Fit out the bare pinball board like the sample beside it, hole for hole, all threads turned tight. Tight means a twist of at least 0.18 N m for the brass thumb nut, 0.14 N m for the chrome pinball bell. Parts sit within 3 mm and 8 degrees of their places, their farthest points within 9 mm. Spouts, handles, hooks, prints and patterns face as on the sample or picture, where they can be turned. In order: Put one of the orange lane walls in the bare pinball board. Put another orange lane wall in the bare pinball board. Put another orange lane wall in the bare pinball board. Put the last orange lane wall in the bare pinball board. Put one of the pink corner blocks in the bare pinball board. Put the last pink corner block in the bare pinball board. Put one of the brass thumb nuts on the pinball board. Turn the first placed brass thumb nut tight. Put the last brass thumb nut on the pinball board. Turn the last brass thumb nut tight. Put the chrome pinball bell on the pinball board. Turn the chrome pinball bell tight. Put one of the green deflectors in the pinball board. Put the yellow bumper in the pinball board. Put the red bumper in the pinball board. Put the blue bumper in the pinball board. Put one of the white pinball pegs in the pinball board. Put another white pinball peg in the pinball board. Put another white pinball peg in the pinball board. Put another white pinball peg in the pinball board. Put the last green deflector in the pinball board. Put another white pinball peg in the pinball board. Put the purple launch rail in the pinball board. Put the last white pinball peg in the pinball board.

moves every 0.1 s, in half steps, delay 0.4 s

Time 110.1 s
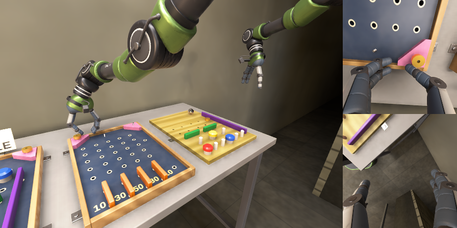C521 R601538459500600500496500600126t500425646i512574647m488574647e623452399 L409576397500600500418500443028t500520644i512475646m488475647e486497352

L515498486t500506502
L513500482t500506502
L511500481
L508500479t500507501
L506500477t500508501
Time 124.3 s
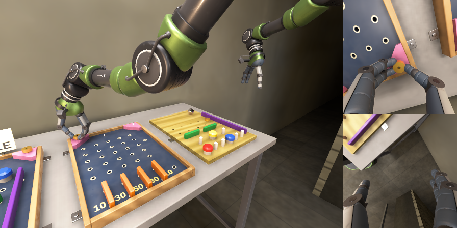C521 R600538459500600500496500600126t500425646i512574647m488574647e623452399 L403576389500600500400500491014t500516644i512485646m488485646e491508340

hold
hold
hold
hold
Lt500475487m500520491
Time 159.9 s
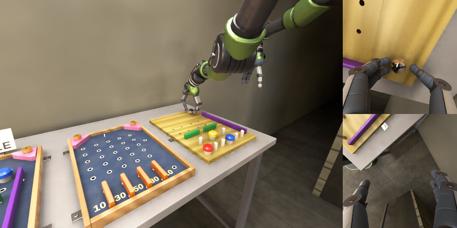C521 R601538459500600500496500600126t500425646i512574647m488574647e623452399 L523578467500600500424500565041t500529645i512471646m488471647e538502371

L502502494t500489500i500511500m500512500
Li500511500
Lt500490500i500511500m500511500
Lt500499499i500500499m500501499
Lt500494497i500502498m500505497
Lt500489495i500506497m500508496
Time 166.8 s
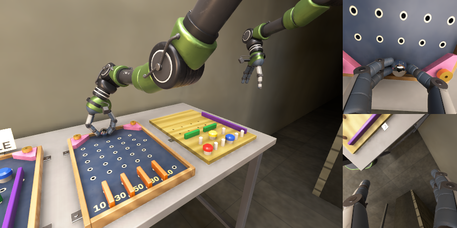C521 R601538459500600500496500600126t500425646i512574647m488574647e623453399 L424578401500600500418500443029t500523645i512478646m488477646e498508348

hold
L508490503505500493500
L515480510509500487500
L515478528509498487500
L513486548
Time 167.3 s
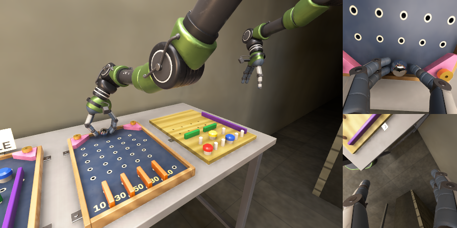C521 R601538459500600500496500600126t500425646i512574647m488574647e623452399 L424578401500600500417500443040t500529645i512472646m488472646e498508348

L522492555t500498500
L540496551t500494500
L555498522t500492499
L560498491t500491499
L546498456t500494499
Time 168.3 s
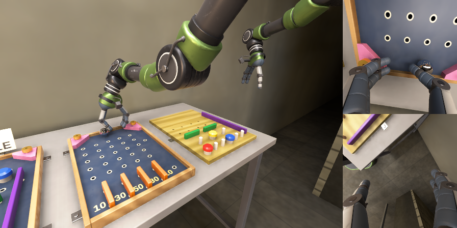C521 R601539460500600500496500600126t500425646i512574647m488574647e623452399 L436575408506600505418508443038t500527645i512472646m488472646e502509350

L461498538t500507501
L481498562t500504501
L511498564
L538496554t500496500
L554496524t500493499
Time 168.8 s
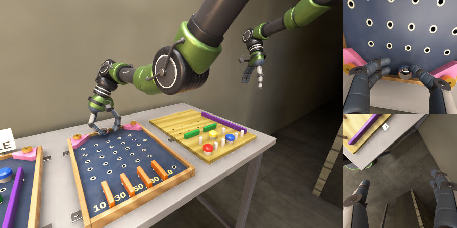C521 R601538459500600500496500600126t500425646i512574647m488574647e623453398 L428576400507600505419508442042t500531645i512472646m488472646e500510345

L560498491t500491499
L546498456t500492499
L523498436
L492500435
L467502450
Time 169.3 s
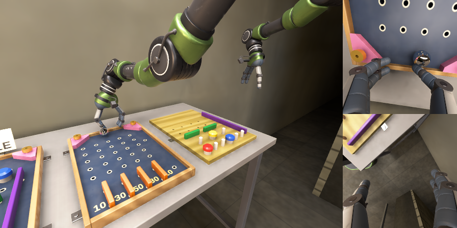C521 R600539460500600500496500600126t500425646i512574647m488574647e623452399 L430576412506600505418508443046t500535646i512472646m488472646e497504353

L452500478t500503501
L449498510t500505501
L461496541t500506501
L482496563t500504501
L513498565
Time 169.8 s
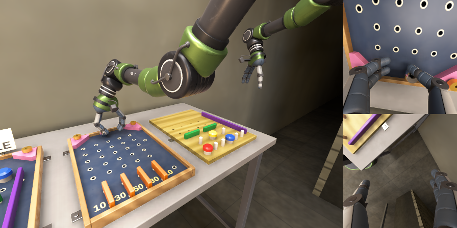C521 R601538459500600500496500600126t500425646i512574647m488574647e623452399 L433576400507600505418508443035t500524644i512472646m488472646e503513344

L539498552t500496499
L555496522t500493499
L560496491t500492499
L546496459t500493499
L524498439
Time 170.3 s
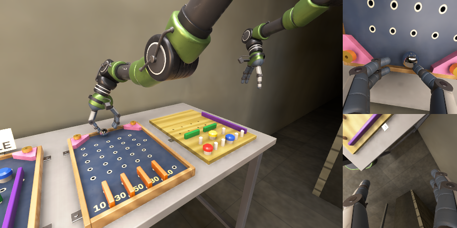C521 R600538459500600500496500600126t500425646i512574647m488574647e623453398 L426576407507600504418508443047t500536647i512472646m488472646e495504352

L493500437
L468502448t500502500
L453500479
L449498510t500506501
L461498541t500506501
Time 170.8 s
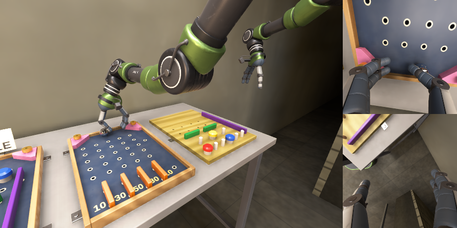C521 R601538459500600500496500600126t500425646i512574647m488574647e623452399 L436576405506600505418508443036t500525645i512472646m488472646e503511347

L481498562t500504501
L513498565
L538496554t500496500
L556496525
L560496491t500492499
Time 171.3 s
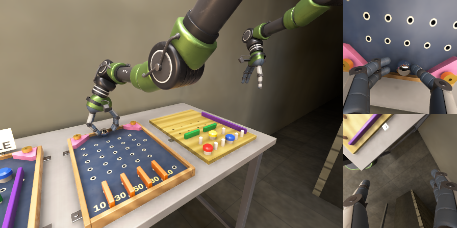C521 R600538459500600500496500600126t500425646i512574647m488574647e623453398 L427576401507600504419508442043t500532645i512472646m488472646e498508348

L547496457t500493499
L525498437
L493500434
L469502444
L467500464t500504501
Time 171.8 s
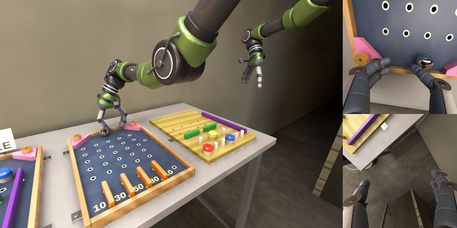C521 R601539460500600500496500600126t500425646i512574647m488574647e623452399 L434576411506600505418508443040t500529645i512472646m488472646e499506352

L480500483t500506501
Lt500505501
Lt500502500
hold
hold
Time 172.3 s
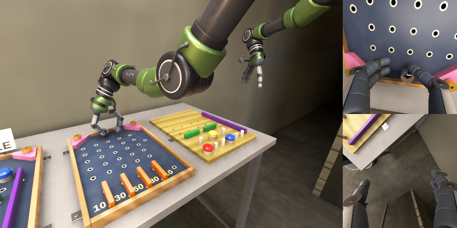C521 R601538459500600500496500600126t500425646i512574647m488574647e623453398 L432576399507600505418508443037t500525645i512472646m488472646e502513344

hold
L485496514
L470494532
L471494551
L489494564
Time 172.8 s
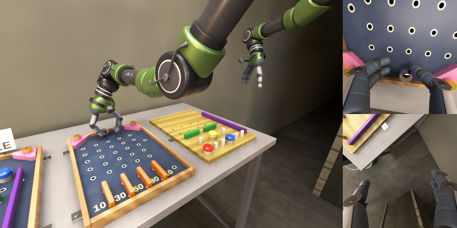C521 R601538459500600500496500600126t500425646i512574647m488574647e623452399 L431576398506600505418508443040t500529645i512472646m488472646e502513343

L520496561
L543496547t500493499
L558498514t500491499
L559498483t500492499
L541498453t500497500
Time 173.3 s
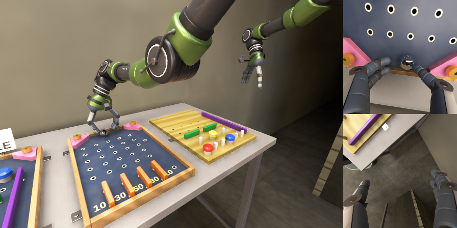C521 R600538459500600500496500600126t500425646i512574647m488574647e623453399 L426576407506600504418508443047t500535646i512472646m488472646e496505351

L515498437t500501500
L483500437t500503500
L467500447
L469498468
Lt500505501
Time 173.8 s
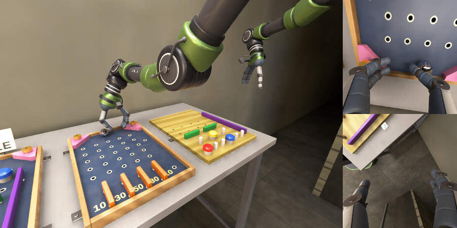C521 R601538459500600500496500600126t500425646i512574647m488574647e623452399 L436576407506600505418508443038t500527645i512472646m488472646e502509349

hold
Lt500501500
hold
Lt500499500
L499498502
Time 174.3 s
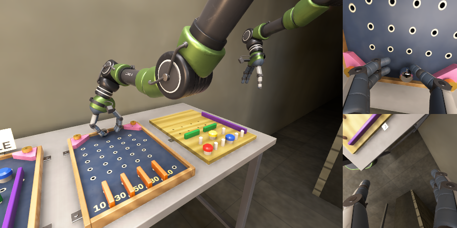C521 R600538459500600500496500600126t500425646i512574647m488574647e623453398 L431576399507600505418508443040t500529645i512472646m488472646e502512344

L495500504
L493498507
L494498508
L491498509
L490498510
L489498509
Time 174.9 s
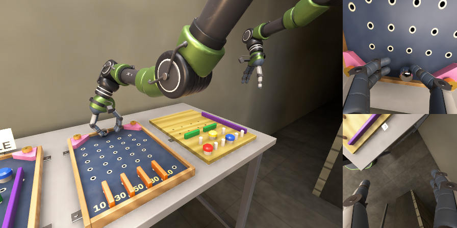C521 R601538459500600500496500600126t500425646i512574647m488574647e623452399 L431576399506600505418508443041t500530645i512472646m488472646e501512344

L489498512t500498500
L491496513t500497500
L494496515
L498496513t500495499
L500496514
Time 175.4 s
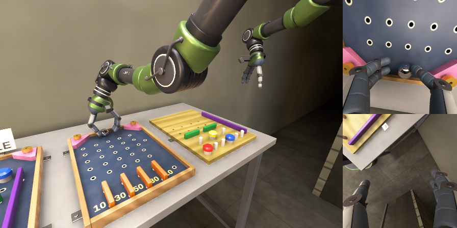C521 R601538459500600500496500600126t500425646i512574647m488574647e623453398 L429576400507600504418508443043t500532646i512472646m488472646e499510346

L501496516t500493499
L501496516
L504496515t500492499
L507496515t500491498
L510498514t500491498
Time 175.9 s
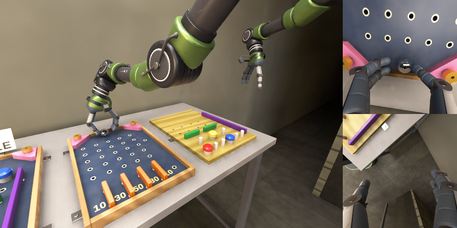C521 R600538459500600500496500600126t500425646i512574647m488574647e623453399 L426576403506600504418508443044t500533646i512472646m488472646e497507349

L511498513t500490498
L514498512t500490498
L516496512t500489498
L517496510
L519498508
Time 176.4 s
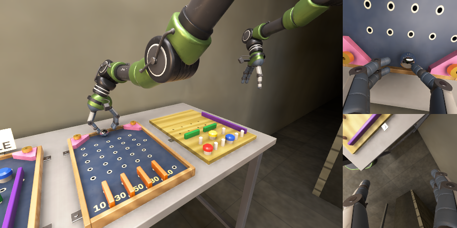C521 R600538459500600500496500600126t500425646i512574647m488574647e623453399 L425576407506600505418508443044t500533646i512472646m488472646e495504351

L518498506
L517498504t500498500
L515498503t500501500
L513498502t500504501
L514498500t500506501
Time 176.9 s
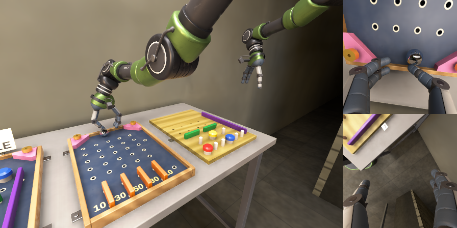C521 R601539460500600500496500600126t500425646i512574647m488574647e623452399 L427576410506600505418508443037t500525645i512472646m488472646e496503353

L516498499t500506501
L518496496t500505501
L517498493t500504501
L517498490
L514498488t500503500
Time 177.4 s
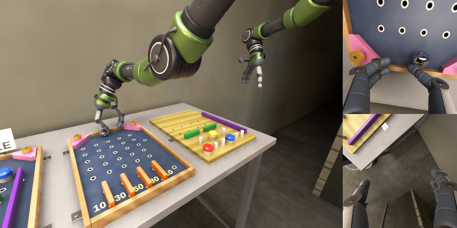C521 R601538459500600500496500600126t500425646i512574647m488574647e623452399 L430576411506600505418508443036t500525645i512472646m488472646e497504353

L512498486
L512500484
L510500483t500504501
L508500479
L505500479
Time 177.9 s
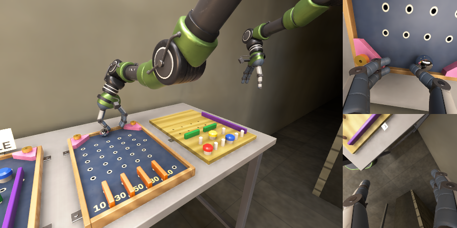C521 R601539459500600500496500600126t500425646i512574647m488574647e623452399 L433576411506600505418508443040t500529645i512472646m488472646e500507352

L503500478t500506501
L501500478
L499500477t500508501
L496502478
L496502478t500510502
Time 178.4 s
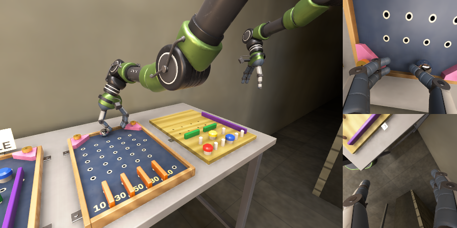C521 R601539460500600500496500600126t500425646i512574647m488574647e623452399 L435576409506600505418508444038t500527645i512472646m488472646e502509349

L493502478t500511502
L491502479t500513502
L488500479t500515502
L486500478t500517503
L483500478t500519503
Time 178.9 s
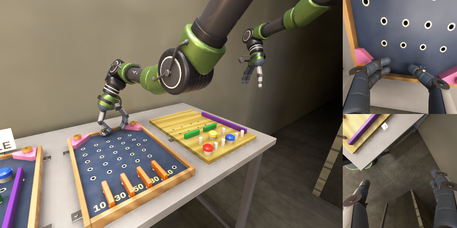C521 R601538459500600500496500600126t500425646i512574647m488574647e623452399 L435576405506600505418508444036t500525644i512472646m488472646e503511347

L481500479t500521503
L501498496500500500500t500524503
L504498498t500527503
Lt500528503
L496500492499498502500t500526502
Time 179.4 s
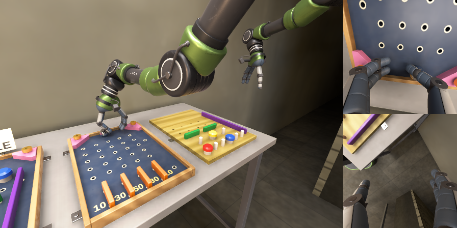C521 R601539460500600500496500600126t500425646i512574647m488574647e623452399 L435576404507600505418509444032t500521644i512472646m488472646e503512345

Lt500526501
Lt500526501
Lt500526501
L494496488
L495490487
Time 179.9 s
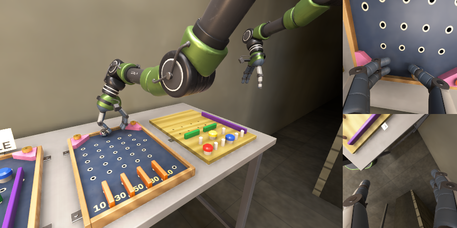C521 R601538459500600500496500600126t500425646i512574647m488574647e623452399 L436576404507600506417509444037t500526645i512472646m488472646e503512345

L485488470499496502500t500525500
L469490451
L450490450
L443498470499500502500t500498500
L444500500494500508500t500482500
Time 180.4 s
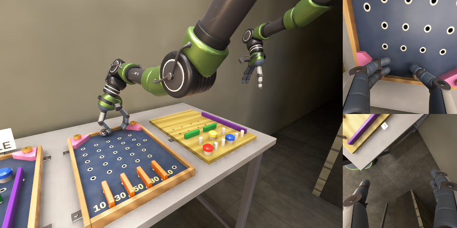C521 R601539460500600500496500600126t500425646i512574647m488574647e623452399 L437576404507600505417509445041t500530646i512472646m488472646e504513345

L451502521490500515500t500479500
L469502522t500485499
L486498512t500492499
hold
hold
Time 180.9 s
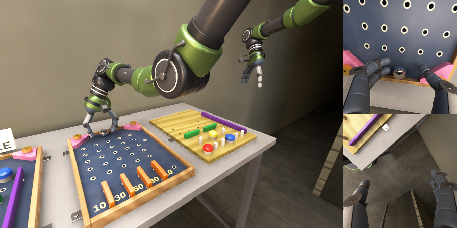C521 R600538459500600500496500600126t500425646i512574647m488574647e623453398 L428575396506600505418508443060t500549646i512472646m488472646e499511344

hold
L510508500t500496500i500504500m500504500
L515518503499500502500t500495500m500505500
L515518503t500495500i500504500
Lt500495500i500504500m500499500
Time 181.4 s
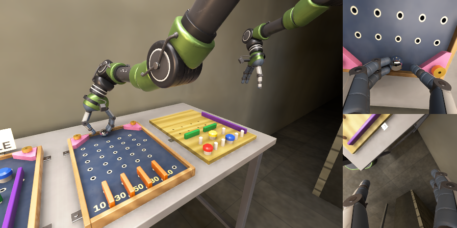C521 R601538459500600500496500600126t500425646i512574647m488574647e623452399 L422575400500600500418500443041t500530645i512472646m488472646e497507348

Lt500495500i500504500
L502496497t500495500i500504500
Lt500500501i500504500
Lt500499500i500500501m500501500
Lt500490496i500507498m500508498
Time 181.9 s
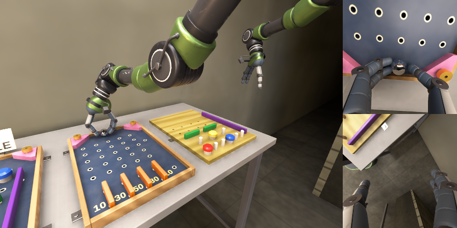C521 R601539459500600500496500600126t500425646i512574647m488574647e623453399 L424578401500600500418500443032t500525645i512476646m488476646e498507349

Lt500484494i500511496m500512497
hold
L503496500502504501500t500482493i500514495m500511497
L503496500502516501500t500480491i500516494m500514496
L503496500500528500500t500478490i500517493m500515495
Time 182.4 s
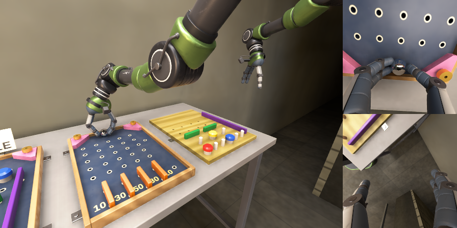C521 R601538459500600500496500600126t500425646i512574647m488574647e623452399 L424578401500600500418500443028t500522646i512478647m488475646e498507349

L503496500500538500500t500476488i500520492m500517494
L503496500500542500500t500473486i500522491m500519493
L504496498500490500500t500472486i500524491m500520493
Li500524490m500519493
hold
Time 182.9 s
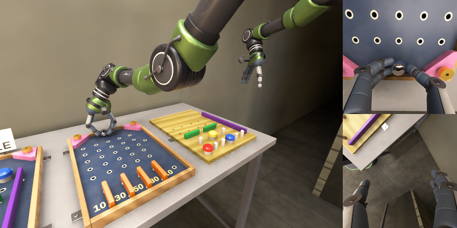C521 R600538459500600500496500600126t500425646i512574647m488574647e623452399 L424578401500600500413500451024t500519645i512479646m488478645e499509347

hold
hold
Lt500483493i500514495m500512496
L503494500t500497499i500503499m500502499
Lt500501500i500499500m500499500
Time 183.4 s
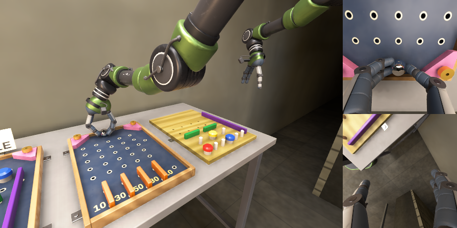C521 R601538459500600500496500600126t500425646i512574647m488574647e623452399 L424578400500600500413500450023t500519644i512480646m488478645e499509347

Lt500502500i500498500m500498500
Lt500503500i500497500m500497500
Lt500506500i500494500m500494500
Lt500507500
Lm500497500
Lm500499501
L501498496
hold
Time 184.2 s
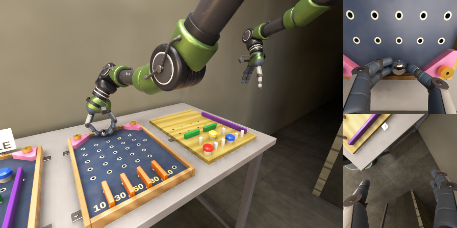C521 R601538459500600500496500600126t500425646i512574647m488574647e623452399 L424578401500600500413500450034t500525645i512475646m488474646e499509347

Li500499500
hold
Lt500500501
hold
hold
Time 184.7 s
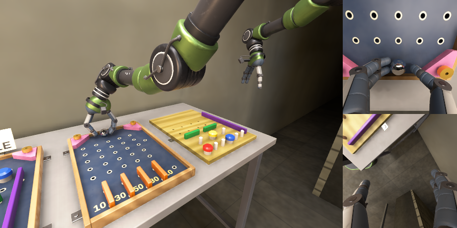C521 R601538459500600500496500600126t500425646i512574647m488574647e623452399 L424578400500600500413500450041t500530645i512472646m488471647e499509347

L502490497
L504480498
L505460496502502501500
L510446497500504500500
L525446496500510500500
L544458497500518500500
L568476497500530500500
L584488498500538500500
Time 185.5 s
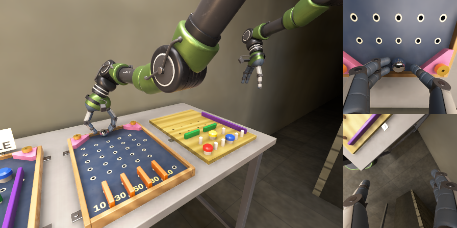C521 R601538459500600500496500600126t500425646i512574647m488574647e623452399 L424574400500600500413500451041t500530646i512471646m488471647e499509347

L594496498500544500500
L598498496500544500500
L598498496500544500500
L600500497500544500500
L598500496500544500500
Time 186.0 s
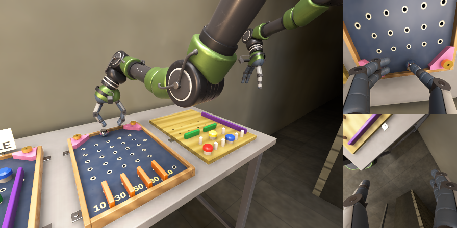C521 R601538459500600500496500600126t500425646i512574647m488574647e623452399 L436567400500600500405500468041t500530646i512471646m488471647e508516341

L600500497500544500500
L598498496500546500500
L600498497501546498500
L598498496501544498500
L599498499501544498500
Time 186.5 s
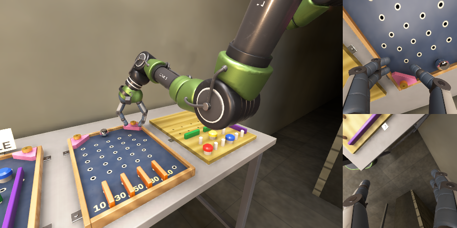C521 R601538459500600500496500600126t500425646i512574647m488574647e623453399 L458568400499600500400499502041t500530646i512471646m488471647e522524329

L598500496500544500500
L598500496500544500500
L598500496498544499500
L597498498500546500500
L599498499501546498500
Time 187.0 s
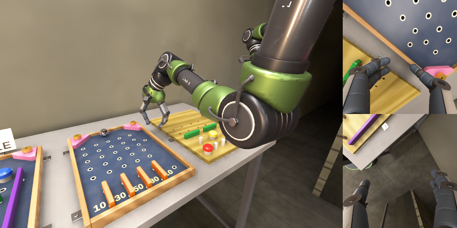C521 R601538459500600500496500600126t500425646i512574647m488574647e623453398 L480567400499600500407499537041t500530646i512471646m488471647e533528318

L597500498501544498500
L593500497501542498500
L584502496498538499500
L563512498501528498500
L543526498501518498500
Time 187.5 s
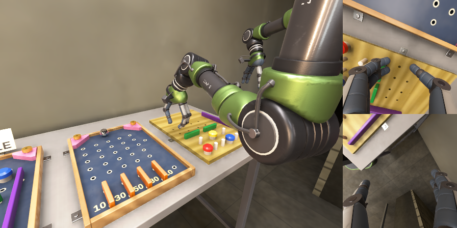C521 R601538459500600500496500600126t500425646i512574647m488574647e623453398 L502568400499600500425499566041t500530646i512471646m488471647e538529307

L521544498
L508556499500504500500
L502550497
L501534498
L501516498
